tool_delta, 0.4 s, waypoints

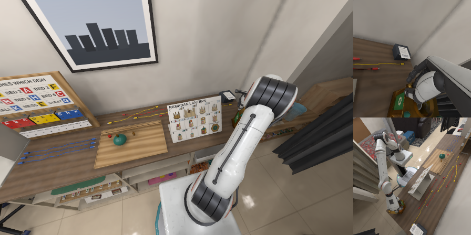R 514 648 698, 0 100 1, 43 -1 90, 15, tips 25 46 177, 35 86 178, 3 80 178, -14 59 88, -31 59 79. Base. Head -15 48. Camera 1597, 0 74 67, 100 0 0

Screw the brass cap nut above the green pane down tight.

R500500500500500500485t490513498i502485498m510501498r500500500l501500499 B500500500 E500500
